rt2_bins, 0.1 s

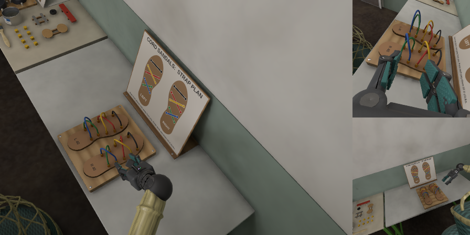R 654 -245 157, -8 79 -61, 100 10 0, 50. Base. Camera 456 -715 1206, 37 43 -82, 83 -55 8

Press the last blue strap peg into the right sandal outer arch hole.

0 129 121 140 120 129 127 141 128 128 128
